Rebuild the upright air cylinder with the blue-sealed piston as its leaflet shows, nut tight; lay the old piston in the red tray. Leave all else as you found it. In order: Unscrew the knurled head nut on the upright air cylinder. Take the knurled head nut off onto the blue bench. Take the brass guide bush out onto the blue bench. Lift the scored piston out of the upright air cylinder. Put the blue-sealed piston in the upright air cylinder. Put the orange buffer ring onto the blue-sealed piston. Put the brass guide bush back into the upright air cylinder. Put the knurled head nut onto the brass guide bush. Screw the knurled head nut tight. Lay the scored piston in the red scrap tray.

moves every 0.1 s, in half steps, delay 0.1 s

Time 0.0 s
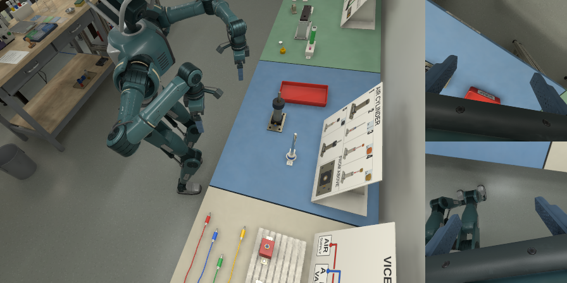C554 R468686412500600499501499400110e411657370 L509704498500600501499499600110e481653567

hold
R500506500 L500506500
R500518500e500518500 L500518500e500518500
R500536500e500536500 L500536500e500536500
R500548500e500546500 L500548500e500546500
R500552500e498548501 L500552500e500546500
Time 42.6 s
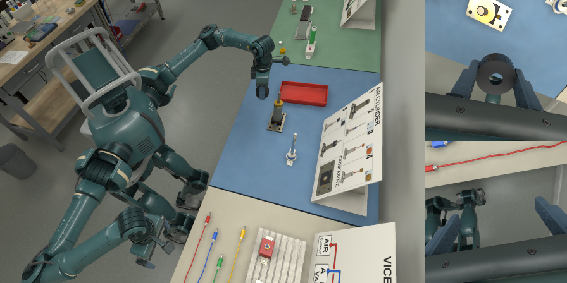C554 R436703300500600499473499404110e369674276 L527693444501600500485500401050e481656500

L444584479
L463596485e498532518
L478600491e500532513
L488602496e503532508
L493604498
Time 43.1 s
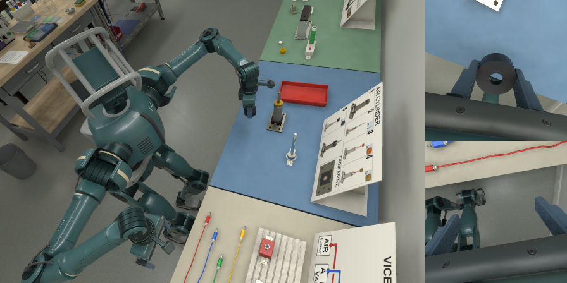C554 R436703300500600499473499404110e369674276 L516716440500600500485500401050e479663506

L497604499
L500600500
L500584500
L500564500
L500542500
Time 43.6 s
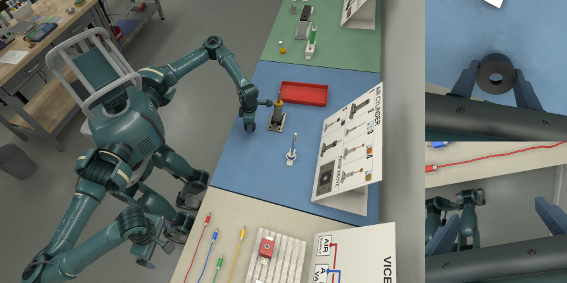C554 R436703300500600499473499404110e369674276 L515742440500600500485500401050e481673506

L500528500500498500514
L500514500
hold
hold
hold
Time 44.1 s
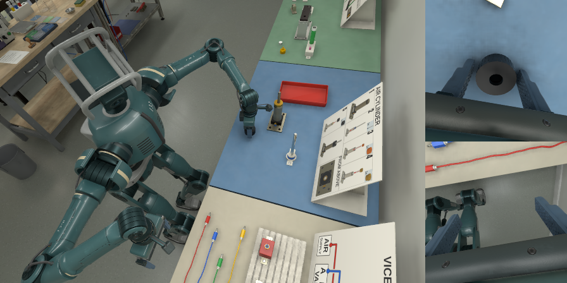C554 R436703300500600499473499404110e369674276 L515747440500600500486500401064e481676505

hold
L500474500
L500444500e495472504
L500416500
L500402500502502499490
L500396500
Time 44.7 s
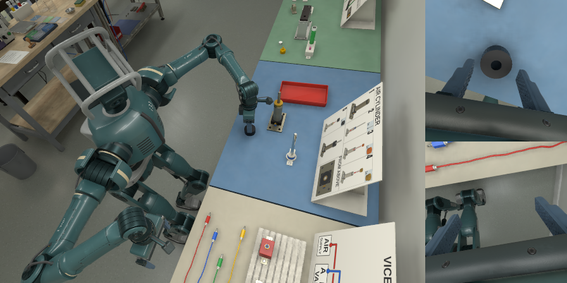C554 R436703300500600499473499404110e369674276 L515734440500600500486500401063e480671506

L503396501500500500500
L508398504
L517400507
L534406511e502460480
L550416516
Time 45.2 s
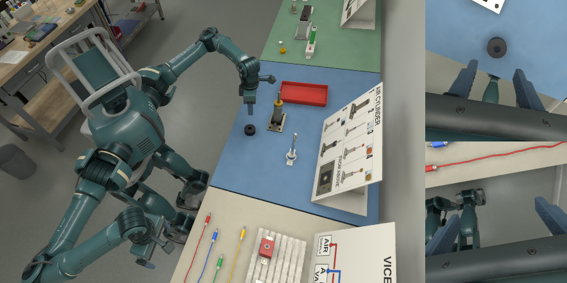C554 R436703300500600499473499404110e369674276 L518706441500600500486500401054e479662505

L570438524
L585462531
L593486535
L592500533
L573506527
